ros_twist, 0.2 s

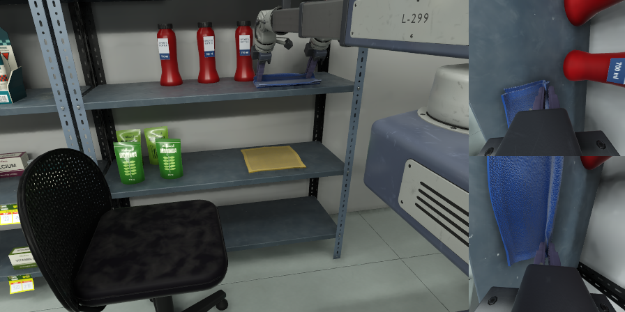R 916 53 831, 59 0 -81, 81 0 59, 6. L 916 247 830, 59 0 -81, 81 0 59, 6. Camera -247 513 1028, 91 -13 -40, -15 -99 -3

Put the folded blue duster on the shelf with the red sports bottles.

right_twist: {linear: {x: 0.010, y: -0.001, z: 0.003}, angular: {x: 0.02, y: -0.06, z: 0.00}}
right_gripper: {position: 0.030}
left_twist: {linear: {x: 0.007, y: 0.003, z: 0.006}, angular: {x: -0.03, y: -0.07, z: 0.00}}
left_gripper: {position: 0.030}
